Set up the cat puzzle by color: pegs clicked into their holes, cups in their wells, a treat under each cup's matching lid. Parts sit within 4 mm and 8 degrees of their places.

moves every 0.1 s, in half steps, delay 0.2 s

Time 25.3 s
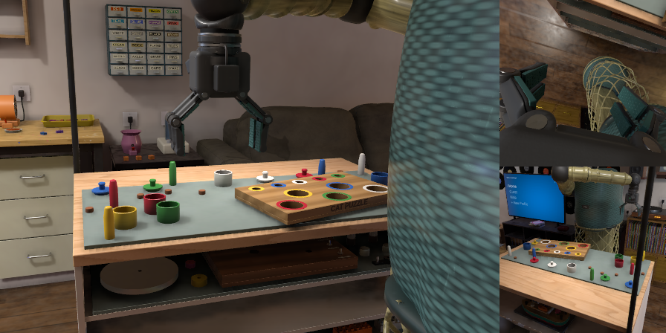C514 R490537428500600500595500532112e559469527

hold
B500500505
B500500518
B500500535
R498500496 B500500550
B500500560
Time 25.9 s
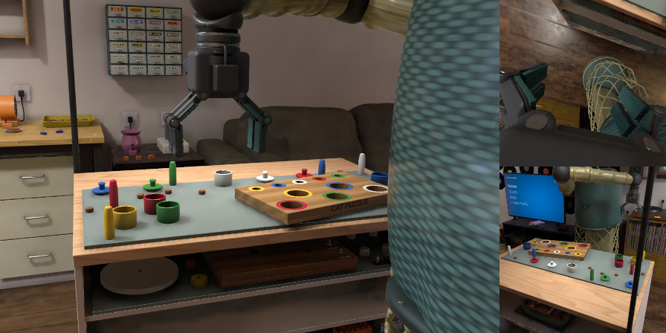C514 R490537425500600500594500535112e556469526

B500500564
B500500563
B500500558
B500500547
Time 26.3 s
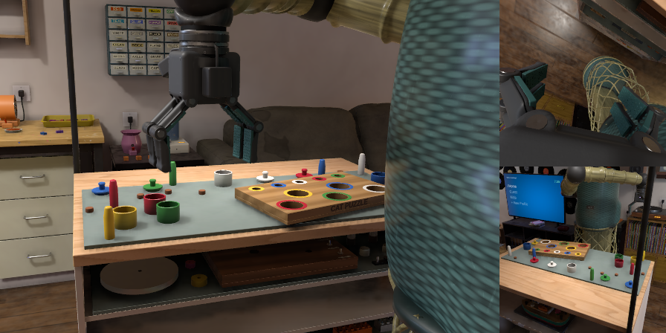C514 R487537404500600500586500552112e535469517

B500500532
R501500502 B500500515
R501500504
hold
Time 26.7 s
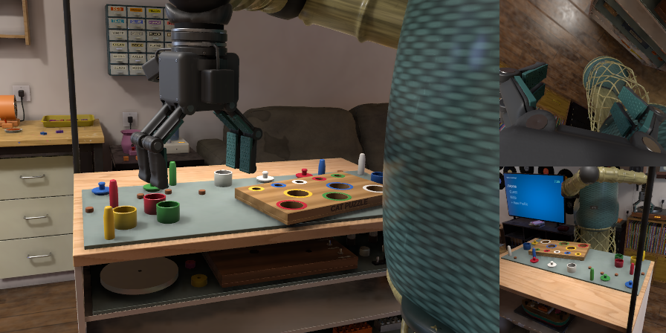C514 R487537390501600500578500562112e518469507

hold
hold
R491486514500498500500
R480472533500496500460
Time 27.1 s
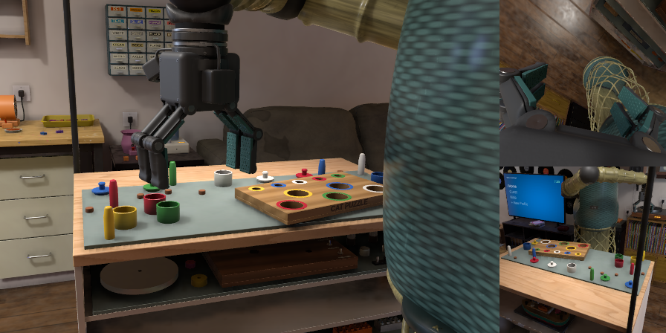C514 R487537391500600500578500562112e518469507

R462472559500496500460
R448482577500494500460
R441490588500492500460
R441494591500492500463
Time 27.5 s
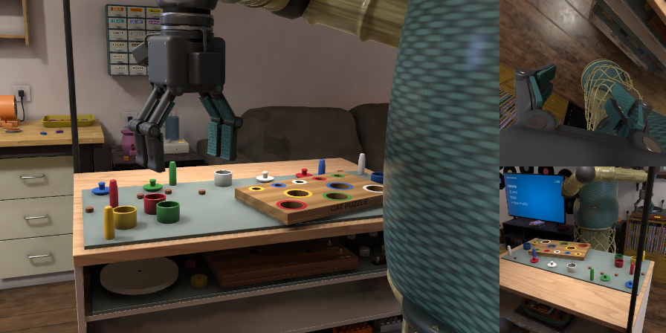C514 R481532400500600500577500564083e521469512

R441496588501492502500
R441498588501492502500
R441500591503494500500
R441500591502494499500e521520534
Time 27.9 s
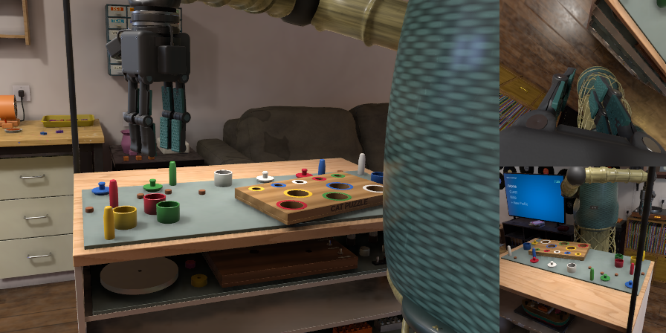C514 R468531420500600500572500569036e527471523

R441500588500492500500
R443502589501492502500
R441504588501494502500
R443512587501494502500
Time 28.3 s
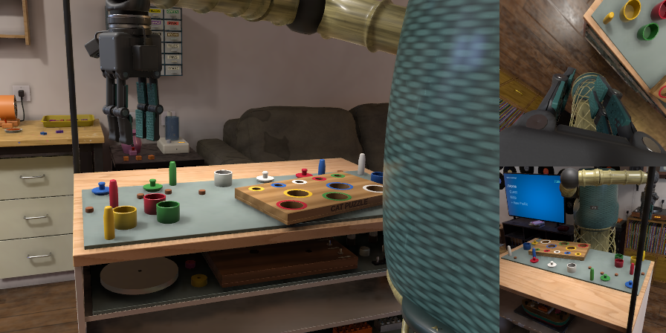C514 R455531440501600500568500573036e532476531

R443528584501492502500
R447542579501492502500
R454562565501492502500
R465580552501492502500
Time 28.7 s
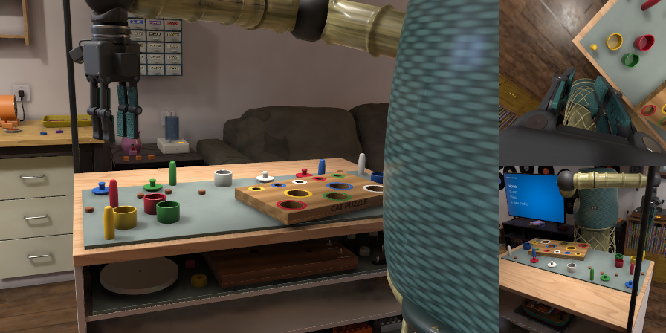C514 R442535459501600500564500577036e535479535

R475590537501492502500e495556506
R486588521501494502500e498556507
R493570508501494502500
R498546501
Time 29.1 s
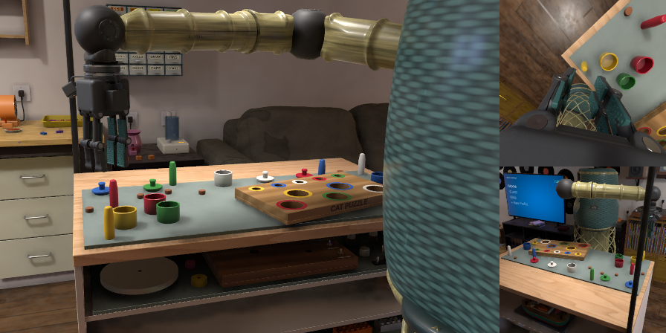C514 R435553470501600500560500580036e534490537

R499522498
hold
hold
hold
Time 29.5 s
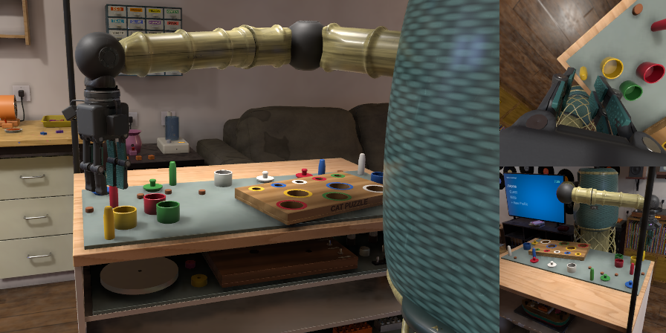C514 R434562470500600500558500582036e534496537

R503512500
R501528502
R500544503
R500554503
R500556500
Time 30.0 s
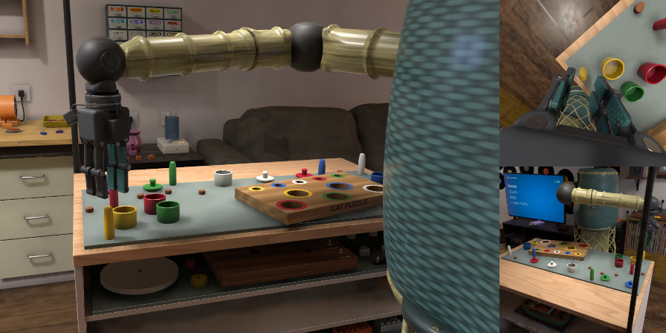C514 R434565471500600500558500582036e534497538

R502550499
R502538499
R500526500
R500514500
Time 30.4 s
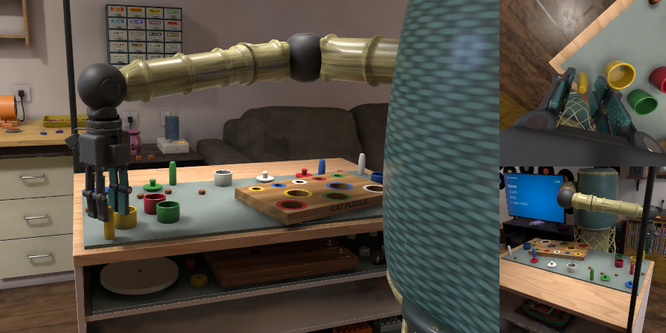C514 R434576471500600500558500581036e533503537

R500508500
hold
hold
R502498499500500500471
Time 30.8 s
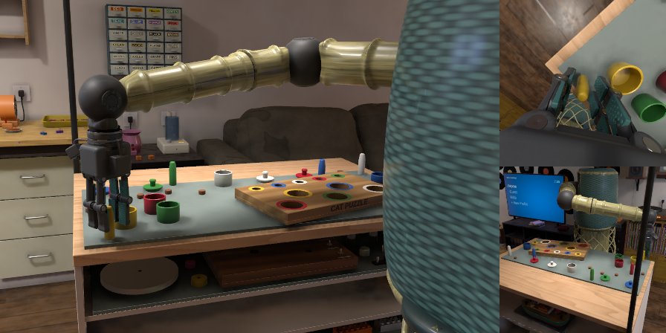C514 R434580471500600500558500582036e533505537

hold
hold
hold
hold
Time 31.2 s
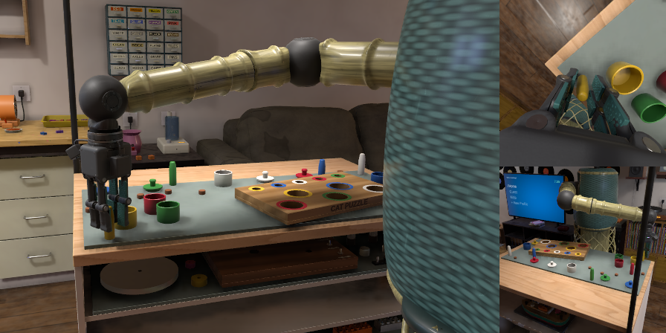C514 R435580471500600500558500582018e533505537

hold
R501480502
R506456505
R524440522
R544436541e547468545
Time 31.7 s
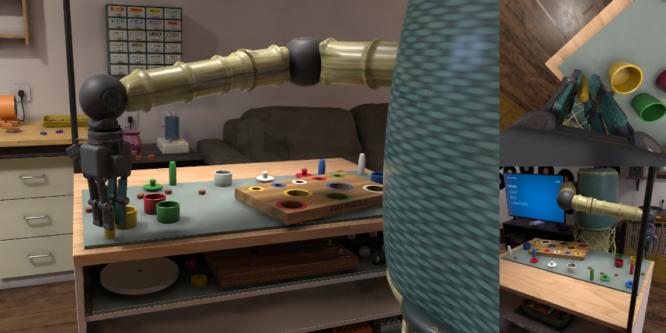C514 R435579471500600500558500582017e534505538

R560450555e560478555
R569466563e572480561
R573480565e576484560
R575490568e579492557
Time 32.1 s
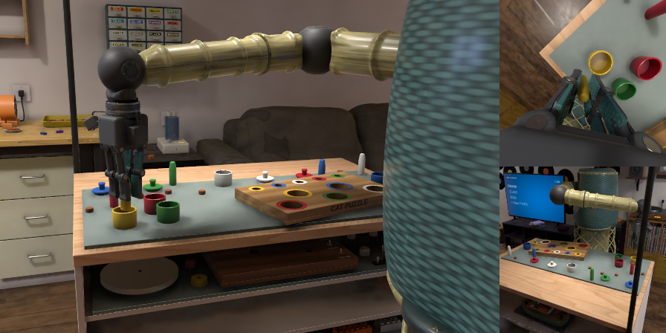C514 R443566479499600500558500581017e543498546

R575496571e583496555
R575500571e586500553
R576500570e588498549
R576502570e590498545
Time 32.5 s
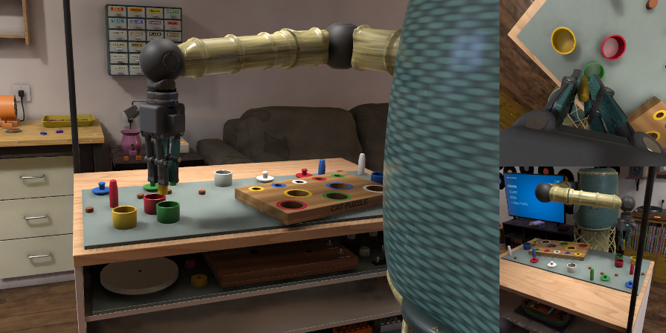C514 R459563494499600500558500582017e560496559

R575500568e589502540
R575500568
R575502568
R575502568
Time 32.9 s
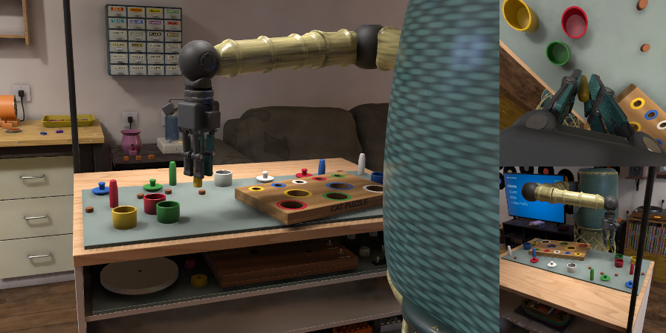C514 R476563509499600500558500582017e581496569

R572502568e591504523
R571504566e590506519
R569510563e591508516
R563514555
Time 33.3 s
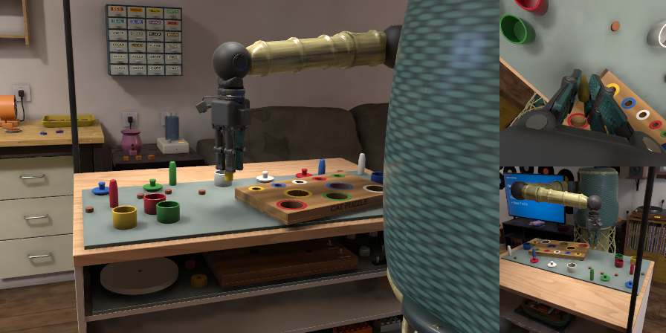C514 R493564525499600500558500582017e602496576

R543520540
R523520520
R509514508
hold
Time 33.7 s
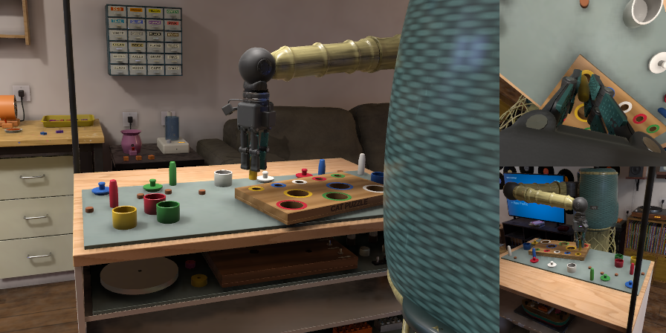C514 R506567537500600500558501582017e618497578

hold
R500498500
hold
R499500498
R498500497
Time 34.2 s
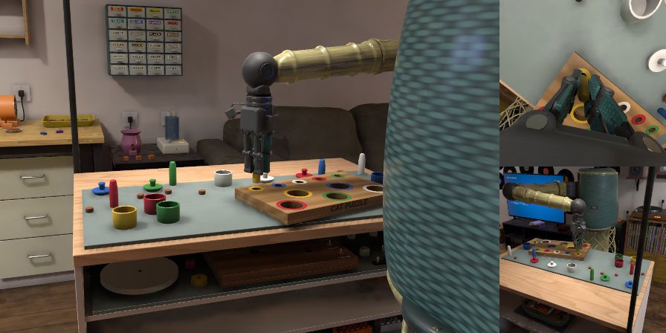C514 R507569538500600500558500582017e620498578

hold
hold
R499500498
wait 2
R502506499
R502512499
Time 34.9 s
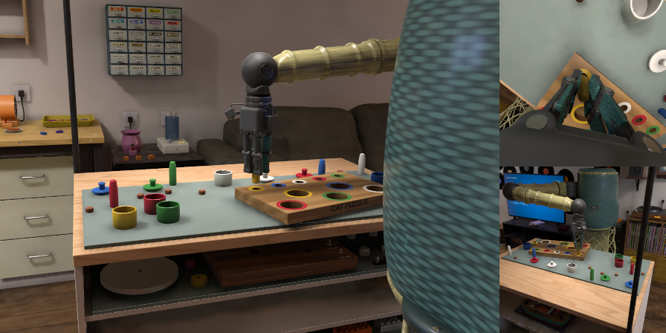C514 R507569538500600500558500582017e619498578

R502516499
R500516500
R500518500
R500518500
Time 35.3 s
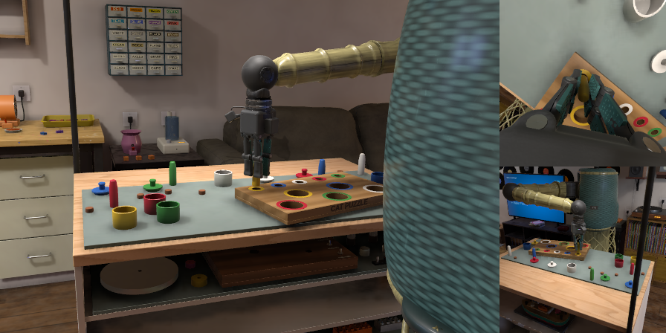C514 R507571538500600500558500582017e619499578

R502518499
R500524500
R498522501
R497516500
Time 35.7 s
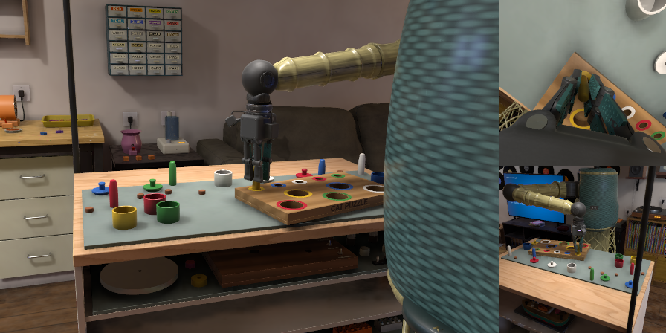C514 R507574537500600500558500581017e619500578

R497518500
R498524501
R498528501
R498530501
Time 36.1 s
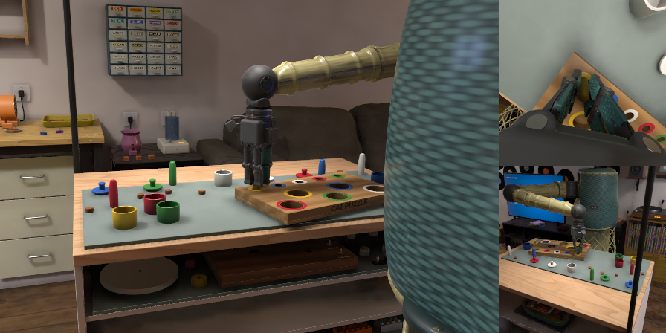C514 R507576537500600500558500581017e619501578

Re501522502
hold
hold
hold
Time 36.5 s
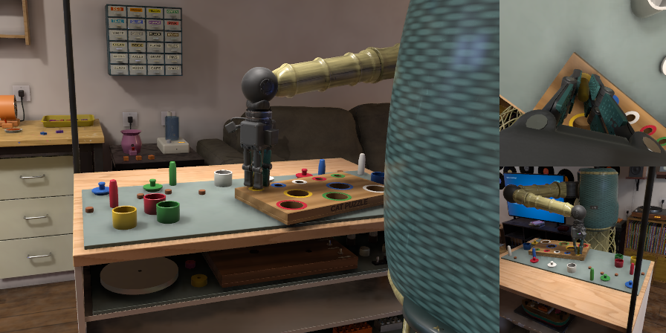C514 R507578537500600500558500582017e619502578

R498512501
R500502500500500500519
R500500500
hold
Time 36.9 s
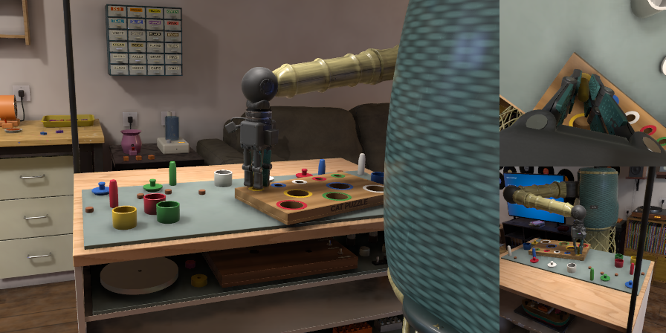C514 R507578537500600500558500582017e619503578

R500498500
R500496500
R500480500
R500458500
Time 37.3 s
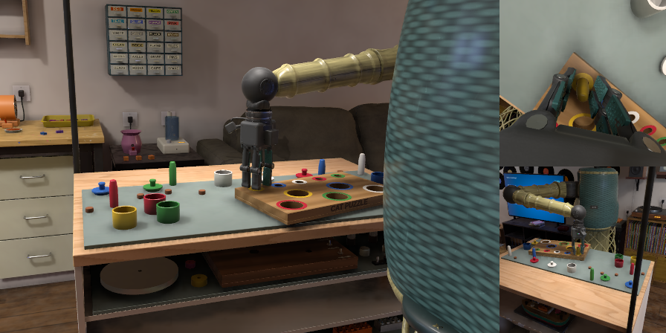C514 R507578538500600500558500581036e619503579

R498430501
R490414503e499464498
R462430516
R434458533499500498500
